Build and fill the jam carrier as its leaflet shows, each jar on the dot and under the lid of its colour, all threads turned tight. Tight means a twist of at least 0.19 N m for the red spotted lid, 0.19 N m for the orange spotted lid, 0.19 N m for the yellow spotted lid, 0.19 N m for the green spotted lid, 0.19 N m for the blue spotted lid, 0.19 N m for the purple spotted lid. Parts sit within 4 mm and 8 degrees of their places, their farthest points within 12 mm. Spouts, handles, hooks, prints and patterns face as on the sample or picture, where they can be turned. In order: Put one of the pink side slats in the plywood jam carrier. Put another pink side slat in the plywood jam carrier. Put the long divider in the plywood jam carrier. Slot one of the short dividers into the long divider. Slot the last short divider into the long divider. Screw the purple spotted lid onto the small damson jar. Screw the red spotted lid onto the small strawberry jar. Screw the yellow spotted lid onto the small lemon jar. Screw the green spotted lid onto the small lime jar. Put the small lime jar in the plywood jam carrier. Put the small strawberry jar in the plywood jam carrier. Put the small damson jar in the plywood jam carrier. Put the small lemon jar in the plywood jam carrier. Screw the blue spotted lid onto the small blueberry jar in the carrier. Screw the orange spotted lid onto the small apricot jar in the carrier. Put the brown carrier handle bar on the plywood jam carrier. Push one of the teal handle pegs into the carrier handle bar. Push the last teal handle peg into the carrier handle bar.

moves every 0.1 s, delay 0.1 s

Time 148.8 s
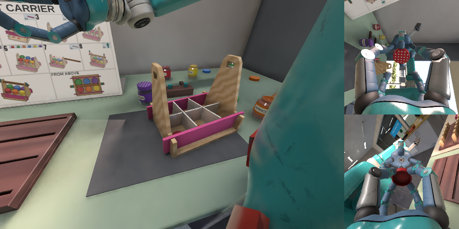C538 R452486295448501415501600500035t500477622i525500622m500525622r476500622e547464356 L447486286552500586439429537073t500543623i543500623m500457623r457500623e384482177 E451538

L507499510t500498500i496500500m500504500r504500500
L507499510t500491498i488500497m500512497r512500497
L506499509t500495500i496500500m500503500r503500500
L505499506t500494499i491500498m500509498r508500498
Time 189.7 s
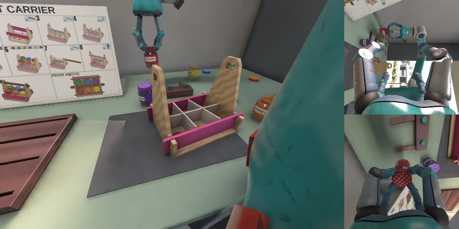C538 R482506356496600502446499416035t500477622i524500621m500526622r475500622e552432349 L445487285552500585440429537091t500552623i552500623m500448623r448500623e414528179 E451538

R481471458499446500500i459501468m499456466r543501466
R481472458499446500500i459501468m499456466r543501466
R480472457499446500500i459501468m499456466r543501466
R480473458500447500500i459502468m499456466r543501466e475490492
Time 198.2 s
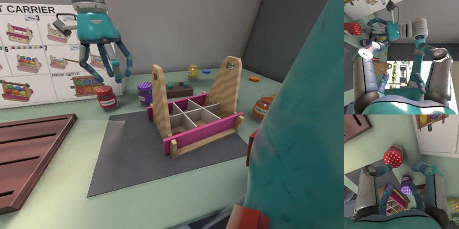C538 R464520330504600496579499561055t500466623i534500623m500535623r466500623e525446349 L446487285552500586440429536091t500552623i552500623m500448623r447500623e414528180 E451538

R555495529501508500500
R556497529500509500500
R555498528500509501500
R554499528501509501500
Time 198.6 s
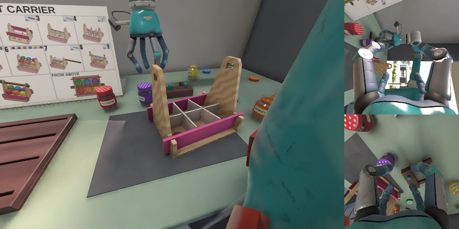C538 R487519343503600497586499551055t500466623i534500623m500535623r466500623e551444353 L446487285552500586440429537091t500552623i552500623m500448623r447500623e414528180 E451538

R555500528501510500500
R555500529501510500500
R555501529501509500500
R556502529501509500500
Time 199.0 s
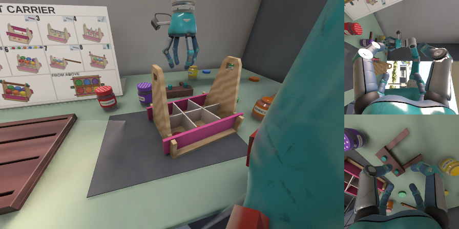C538 R514519357501600498593500536055t500466623i534500623m500535623r466500623e581443347 L446487285552500586440429537091t500552623i552500623m500448623r447500623e414528180 E451538

R555503528501509500500
R555504528501510500500
R555504528501510500500
R555505529501509500500
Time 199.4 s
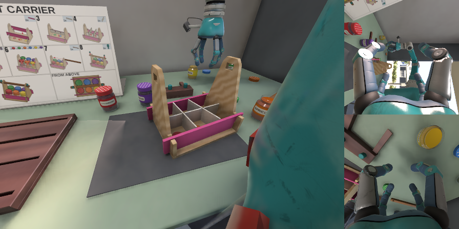C538 R535521368501600499597500524055t500466623i534500623m500535623r466500623e594442340 L446487285552500586440429537091t500552623i552500623m500448623r447500623e414528180 E451538

R554507529501508500500
R552509527501507500500
R549511525501506500500
R538513520501504500500
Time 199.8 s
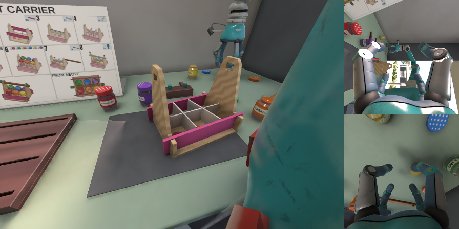C538 R558525381500600500599500512055t500466623i534500623m500535623r466500623e602441333 L446487285552500586440429536091t500552623i552500623m500448623r447500623e414528180 E451538

R527515514500503500500
R514514507
R505511502
R501506500
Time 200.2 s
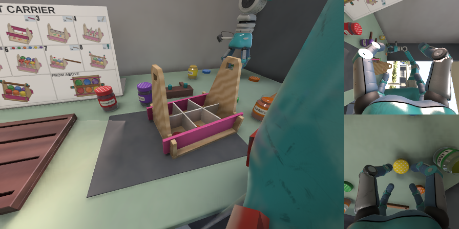C538 R568532386500600500600500508055t500466623i534500623m500535623r466500623e602442333 L446487285552500586440429537091t500552623i552500623m500448623r447500623e414528180 E451538

hold
R500499499
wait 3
R500500500
R499502500
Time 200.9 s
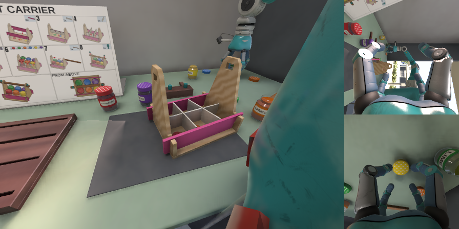C538 R568533386500600500600500508055t500466623i534500623m500535623r466500623e602442334 L446487285552500586440429536091t500552623i552500623m500448623r447500623e414528180 E451538

R498505500
R498508500
R498510500
R498511499
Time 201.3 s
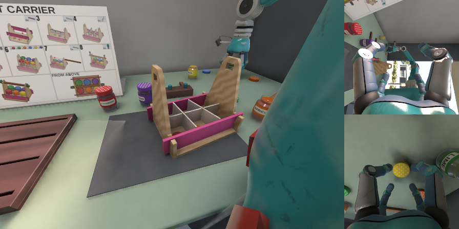C538 R567535386500600500600500508055t500466623i534500623m500535623r466500623e601443335 L446487285552500586440429536091t500552623i552500623m500448623r447500623e414528180 E451538

R499511499
R500509500t500504500i496500500m500495500r504500500
R500506500t500505500r505500500
R500503500t500505500i496500500m500495500r505500500
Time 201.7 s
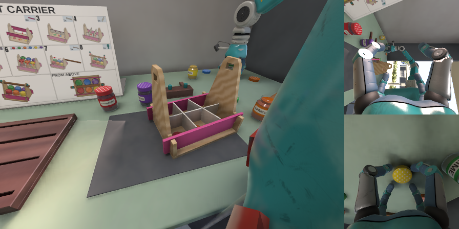C538 R567540386500600500600500508054t500467623i533500623m500534623r466500623e599445337 L446487285552500586440429536091t500552623i552500623m500448623r447500623e414528180 E451538

Rt500505500i496500500m500495500r505500500
Rt500505500i496500500m500495500r505500500
R501499499t500505500i496500500m500495500r505500500
Rt500499500i496500500m500499500r505500500
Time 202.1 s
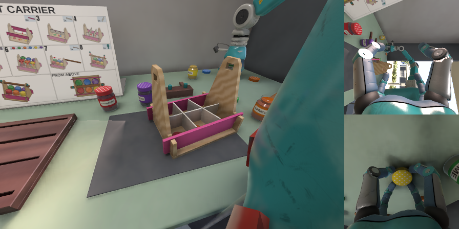C538 R567542387500600500600500508041t500473623i529500623m500528623r473500623e598445338 L446487285552500586440429536091t500552623i552500623m500448623r447500623e414528180 E451538

Rt500501500i499500500m500497499r501500500
Rt500515493i480500491m500478490r520500491
R500499500t500528484i463500478m500462476r536500477
R500498500t500535476i456500465m500455463r543500464
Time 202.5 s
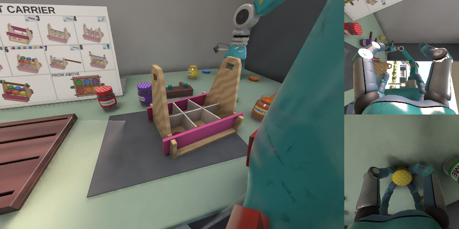C538 R567542386500600500600500508038t500475623i527500623m500526623r475500623e599445338 L446487285552500586440429536091t500552623i552500623m500448623r447500623e414528180 E451538

R499494500t500533478i456500466m500456465r541500466
R497488500501498500500r540500469
R487481500500494500500r539500469
R475476501500489500500
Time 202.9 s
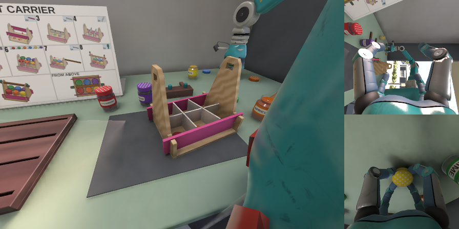C538 R566539386500600501600500510035t500477622i527500622m500525622r478500621e599444337 L446487285552500586440429537091t500552623i552500623m500448623r447500623e414528180 E451538

R463474503500483500500
R454472503500479500500
R450472503500478500500
R450475503500478500500
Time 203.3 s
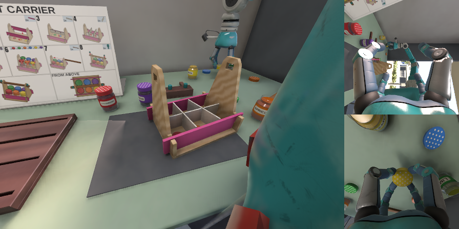C538 R551528387500600501595500533035t500477622i527500622m500525622r478500621e596444339 L446487285552500586440429536091t500552623i552500623m500448623r447500623e414528180 E451538

R453479502499477500500
R460484502499478500500i455500465m501457466
R468491502500482500500m501457466
R477497501500488500500m501457466e483501508
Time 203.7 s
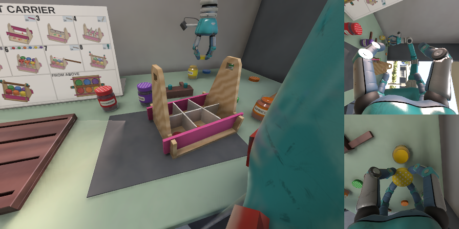C538 R531520388500600500578500562035t500477622i527500622m500525622r478500621e586446346 L446487285552500586440429536091t500552623i552500623m500448623r447500623e414528180 E451538

R488503500500494501500m501457467e489500505
R496506500m502457467
Rm502457467
Rm502456467
